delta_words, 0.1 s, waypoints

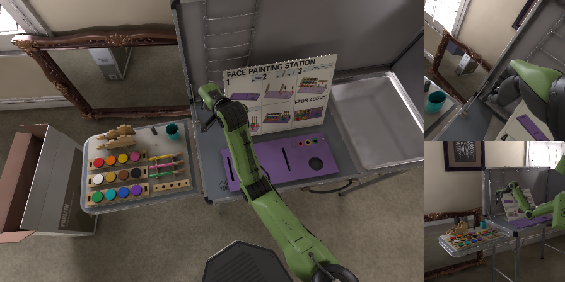R -44 692 458, -19 94 28, -36 -34 87, 4, tips 15 35 124, 16 63 125, 6 45 63, -10 43 56. Base. Camera 1691, -2 91 41, 100 2 0

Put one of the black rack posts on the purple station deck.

R right 0 tipaway 0 close 4t501513496i502487496m500500500r500500500 B481501445
